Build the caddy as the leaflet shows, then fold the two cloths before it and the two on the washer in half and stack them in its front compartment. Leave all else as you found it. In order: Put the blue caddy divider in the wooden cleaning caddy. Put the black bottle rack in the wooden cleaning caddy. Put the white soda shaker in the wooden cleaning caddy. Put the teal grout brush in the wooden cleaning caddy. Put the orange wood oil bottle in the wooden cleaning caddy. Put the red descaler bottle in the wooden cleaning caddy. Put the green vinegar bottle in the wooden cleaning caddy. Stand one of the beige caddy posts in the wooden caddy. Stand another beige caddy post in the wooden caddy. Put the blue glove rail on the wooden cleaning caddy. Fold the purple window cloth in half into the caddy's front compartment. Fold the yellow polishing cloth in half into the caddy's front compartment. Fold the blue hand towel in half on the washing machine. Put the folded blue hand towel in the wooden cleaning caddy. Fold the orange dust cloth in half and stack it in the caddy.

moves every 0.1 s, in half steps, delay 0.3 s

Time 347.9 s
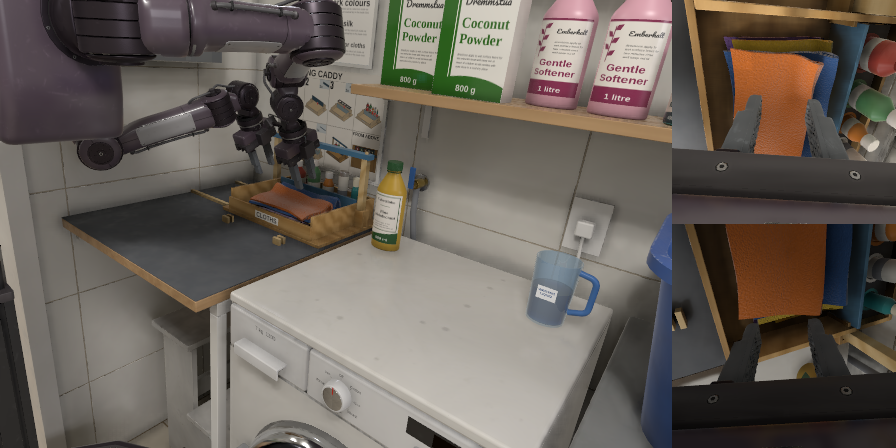C520 R487578547524592530558461571048e491489459 L456578576525592530558461571045e368558519

R480498412493510507529 L453502452497498504529
R482498412491510507500 L453504452496500503500
R483494414491510507507 L455504449496500503509e461510479
R480494412493510507500e512482456 L453504450495500505500
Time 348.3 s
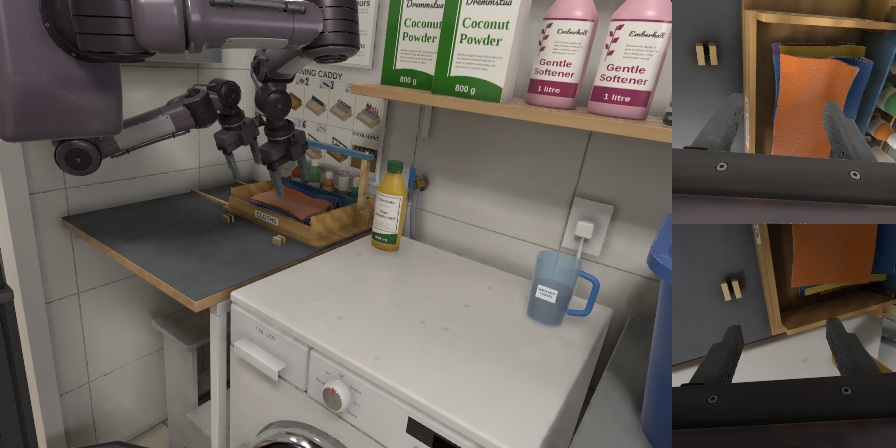C520 R480577526522595524564467570086e498487446 L444578565522593528559464573084e355562516

R480496412493508507505e510474454 L453504452495500505505
R481496418493508507500e507476459 L458504455496500503500
R482496426493508507503e505478461 L460504459496500503503
R486498437495508505500e502484469 L465504464
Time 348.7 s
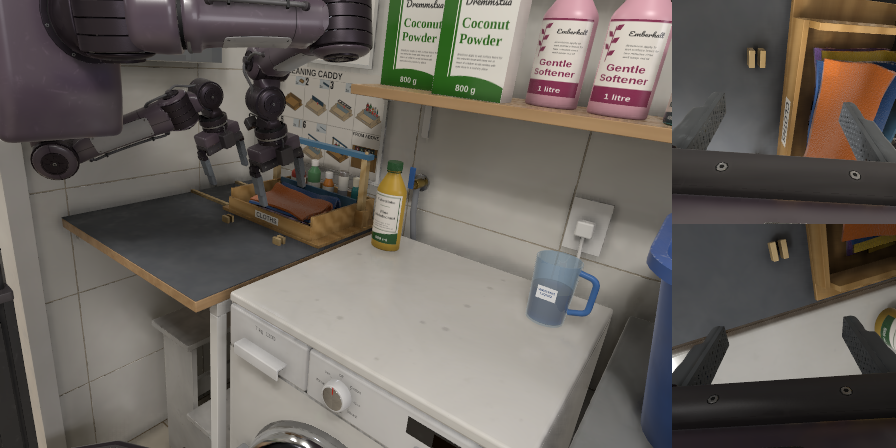C520 R476576509519597518570474567100e501485437 L435579555521595525559468574100e347564512

R490498451494506503500 L472502471496500503500
R491498463496504503500 L481502478
R493498475498502502500 L488502485
L491500493
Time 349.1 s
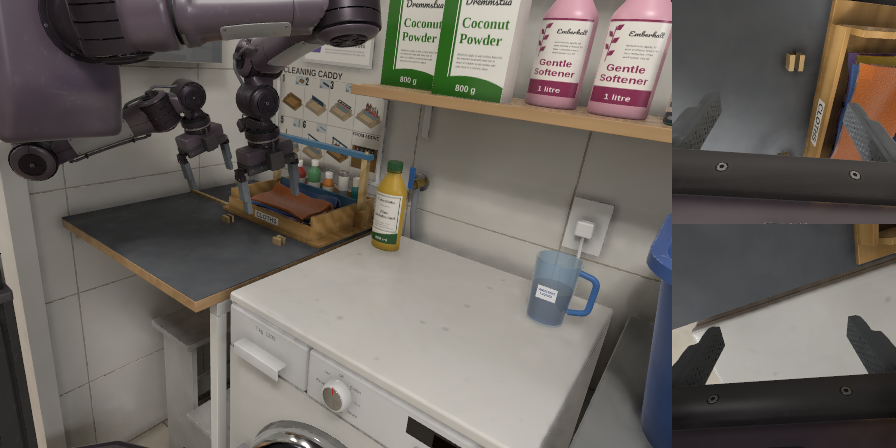C520 R473575492515598513575480563108e502480428 L427580546519595523560470574108e338564510

R497498496
hold
hold
hold
